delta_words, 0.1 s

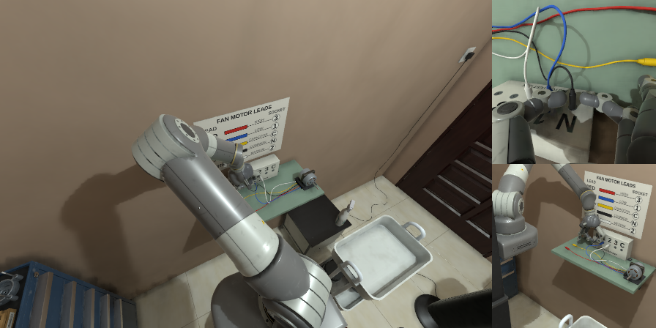R 2 799 597, 20 96 17, -89 26 -37, 18, tips 0 -23 157, 30 108 169, 0 19 160, -30 108 170. Base. Camera 857, 0 73 68, 100 0 0

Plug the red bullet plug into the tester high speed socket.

R up 1t500500500i500514490m500501500r500515489
